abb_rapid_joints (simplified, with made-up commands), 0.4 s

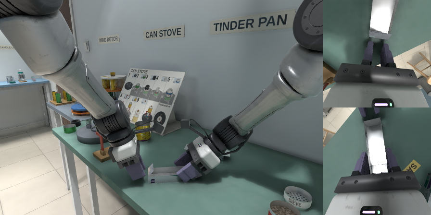R joints -30 4 -22 71 62 -48 57, 28 -17 23, -9 76 -64, 99 12 0, 43. L joints -44 -2 -9 88 17 -41 89, 10 109 30, 5 -33 -94, -99 -13 0, 22. Torso joints 656. Base. Camera -458 16 351, 96 5 -28, 5 -100 -1
T_ROB_R: MoveAbsJ [-30.5,4.0,-21.7,71.5,62.0,-47.7,56.8], v10, fine, tool0;
T_ROB_R: g_MoveTo 43.5;
T_ROB_L: MoveAbsJ [-44.4,-1.8,-8.9,88.5,17.5,-41.5,89.3], v10, fine, tool0;
T_ROB_L: g_MoveTo 21.9;
Set_torso [655.8];
Set_base [0.0,0.0,0.0];

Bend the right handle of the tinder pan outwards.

T_ROB_R: MoveAbsJ [-30.5,4.1,-21.7,71.5,62.0,-47.7,56.8], v10, fine, tool0;
T_ROB_R: g_MoveTo 38.5;
T_ROB_L: MoveAbsJ [-47.3,2.0,-15.3,92.0,33.2,-39.7,83.1], v200, fine, tool0;
Set_base [0.1,0.0,0.0];
